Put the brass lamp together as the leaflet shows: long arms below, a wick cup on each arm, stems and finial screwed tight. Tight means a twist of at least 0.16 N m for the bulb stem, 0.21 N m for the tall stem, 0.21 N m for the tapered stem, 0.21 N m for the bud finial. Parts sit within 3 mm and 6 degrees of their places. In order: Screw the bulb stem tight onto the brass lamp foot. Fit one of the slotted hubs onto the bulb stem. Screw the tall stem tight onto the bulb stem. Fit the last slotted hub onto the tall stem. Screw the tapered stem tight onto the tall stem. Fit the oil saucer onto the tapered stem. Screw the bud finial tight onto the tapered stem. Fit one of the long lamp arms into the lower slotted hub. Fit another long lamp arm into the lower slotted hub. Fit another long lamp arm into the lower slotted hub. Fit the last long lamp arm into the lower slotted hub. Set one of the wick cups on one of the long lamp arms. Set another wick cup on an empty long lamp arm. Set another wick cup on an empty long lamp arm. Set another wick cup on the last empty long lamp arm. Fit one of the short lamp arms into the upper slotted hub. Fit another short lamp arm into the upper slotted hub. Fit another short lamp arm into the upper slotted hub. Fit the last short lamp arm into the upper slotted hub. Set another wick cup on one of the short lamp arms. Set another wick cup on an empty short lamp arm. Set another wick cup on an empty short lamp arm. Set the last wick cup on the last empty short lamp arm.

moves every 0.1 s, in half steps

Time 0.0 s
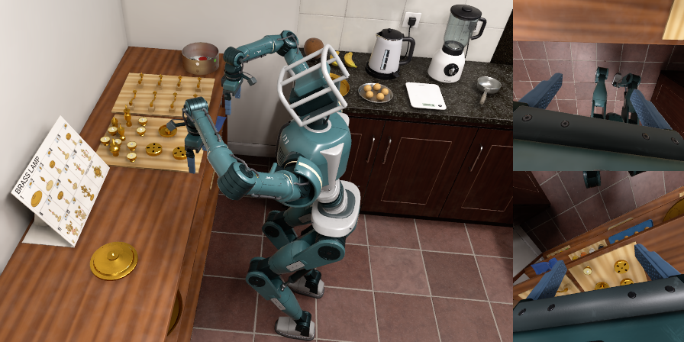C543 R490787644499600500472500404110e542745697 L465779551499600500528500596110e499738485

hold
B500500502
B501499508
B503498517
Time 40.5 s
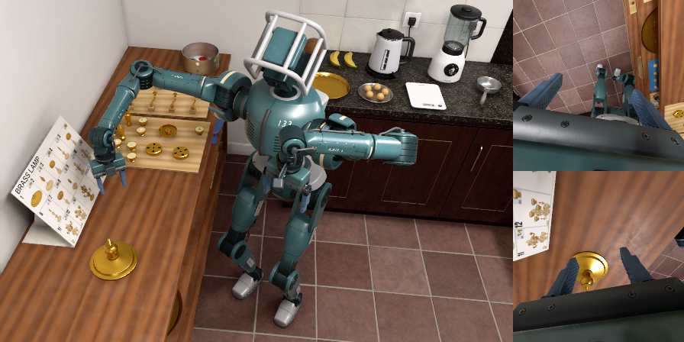C543 R389813550505599490586500551067e410743625 L533749479499600500418500557110e606708490

R520528631494470495500
R520530631494470495500
R521528634495470493500
R519526633495470493500
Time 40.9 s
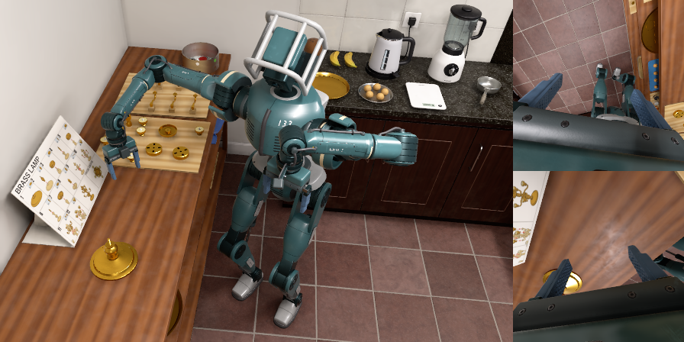C543 R393820578512598487572501569092e419754652 L533749479499600500418500557110e606708490

R519526633495470493500e575554596
R519526633497472495500e581550585
R521526634498472493500e580546569
R521526637498470493500e577534557
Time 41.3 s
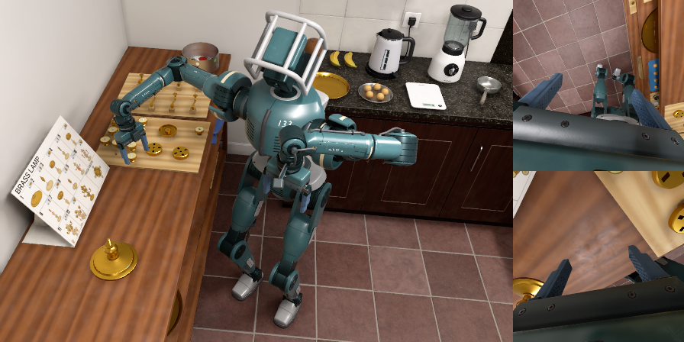C543 R398825607519597487556500583092e437765671 L533749479499600500418500557110e606708490

R519526633496470492500e574520549
R518530635499470492500e566510540
R517534629498472493500e553504530
R516540615499474494500e544502522
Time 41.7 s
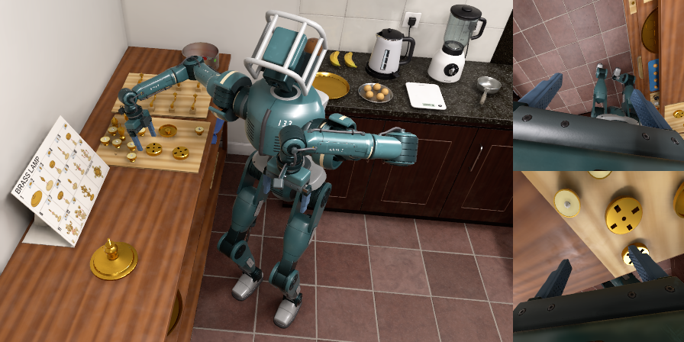C543 R402832636527596489536500593092e451768680 L533749479499600499418500557110e606708490

R512542581501482496500e522502510
R506542543500490497500e506502502
R502528517e498504499
Re500502500
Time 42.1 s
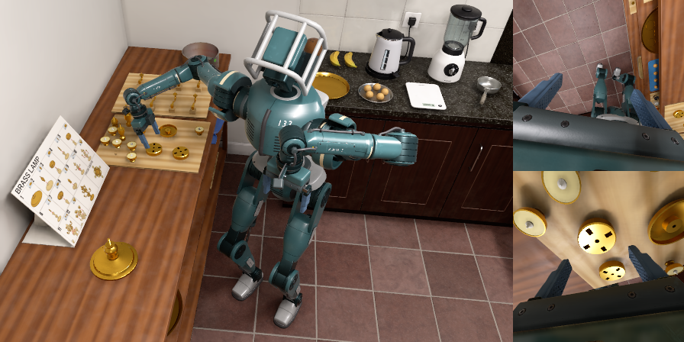C543 R404840647530595491528500596092e454769682 L533749479499600499418500557110e606708490

R500500500502500501500
hold
R500504500
R500528500
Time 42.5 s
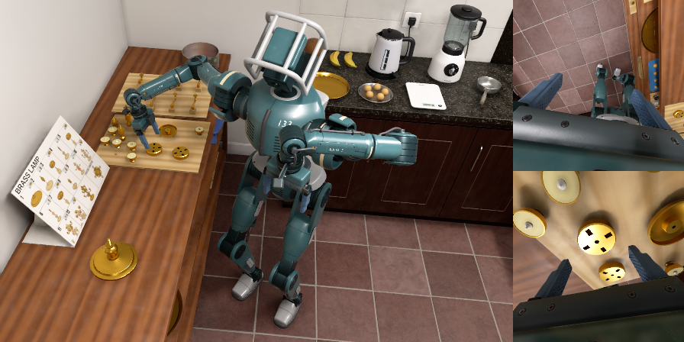C543 R404840647530595492528500596092e454769682 L533749479499600499418500557110e606708490

R500554500e489514491
R500560500e492518491
R500550500500500500460
R500530500500500500460
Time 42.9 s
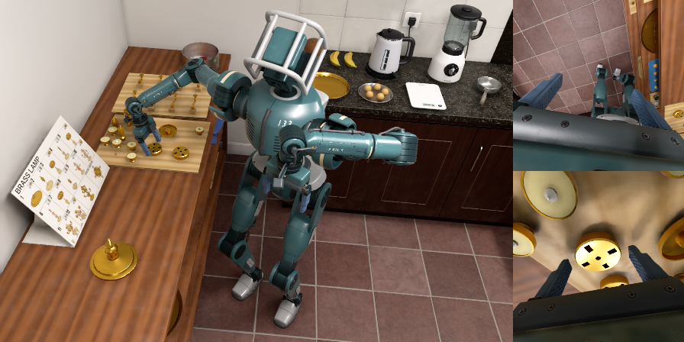C543 R404852648530595492528500596090e452772680 L533749479499600499418500557110e606707490

R500512500499500502460
R500502500499500502460
R500500500500500500460
R500500500500500500490
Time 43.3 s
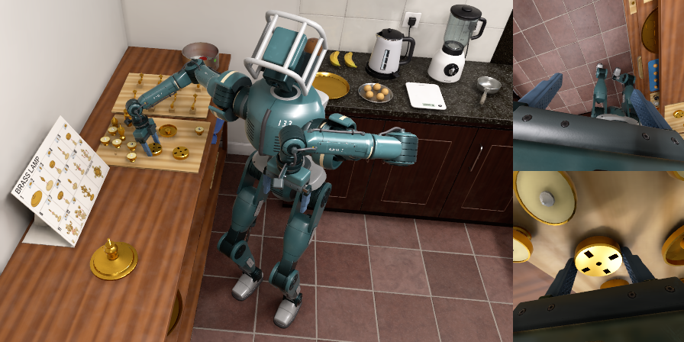C543 R404853647530595491528500596070e452772680 L533749479499600499418500557110e606707490

R500500500500500500490
R500500500500500500490
hold
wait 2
R501470493500492500500
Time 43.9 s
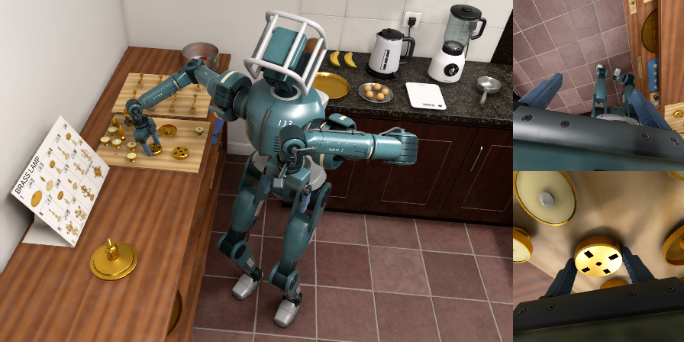C543 R404853647530595491528500596070e452772680 L533749479499600499418500557110e606707490

R502440481500480500500e501480506
R503416448500450500500e481478495
R504408418500418500500e452472480
R500416398500398500500e428466463
